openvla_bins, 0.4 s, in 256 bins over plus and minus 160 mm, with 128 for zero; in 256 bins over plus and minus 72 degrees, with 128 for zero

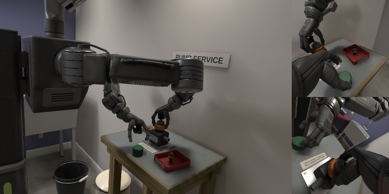R 70 136 921, -8 98 21, -87 -17 47, 47, tips 11 9 105, 20 69 105, 5 69 105, -8 34 54, -18 33 49. L -29 178 812, 13 96 -26, -90 1 -43, 62, tips 13 -2 104, 19 -76 105, 5 -77 105, -8 -34 55, -18 -33 50. Camera 421, 9 -97 -21

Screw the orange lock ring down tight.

128 128 128 122 191 142 99 129 138 121 128 120 125 128 121 125 128 128 126 129 128 127 128 128 128 128 128 128 195 128 128 128 128 128 128 128 128 128 128 128 128 128 128 128
